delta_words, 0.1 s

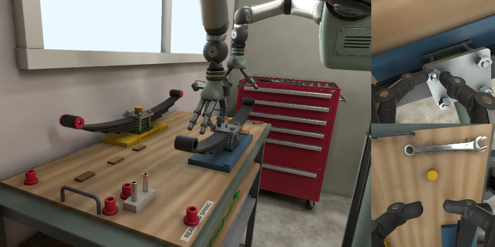R 240 154 1281, 1 100 0, 91 0 -41, 23, tips 0 -21 128, 23 98 133, 0 20 131, -23 102 129. L 109 229 869, 7 100 3, 73 -8 68, 13, tips 0 17 144, 23 -94 137, 0 -14 145, -23 -87 141. Base. Camera 343, 1 26 97, 100 -5 0

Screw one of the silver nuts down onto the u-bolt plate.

R right 0t500499500i500504496m500500500r500500500 L down 1 tipaway 2 cw 27 tipleft 1 close 3t500499500i500500499m500501500r500500500
